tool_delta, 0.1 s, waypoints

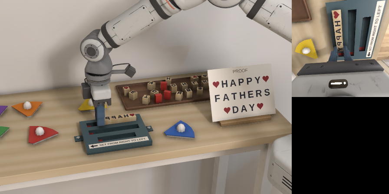R -120 710 1108, 0 100 1, 26 1 -96, 19. Base. Camera 743, 1 50 87, 100 -1 0

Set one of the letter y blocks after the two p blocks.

R500500502501500500509 B500500500
